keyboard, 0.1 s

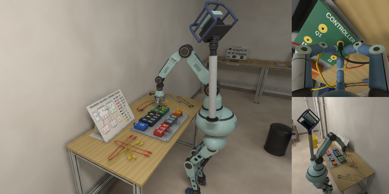R 126 758 1606, 0 100 0, 28 0 96, 22, tips 0 -19 132, 17 9 132, -16 9 132. Base. Camera 1661, 0 39 92, 100 0 0

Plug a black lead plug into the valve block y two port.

> a8 r13 w3 k3 e1 j1
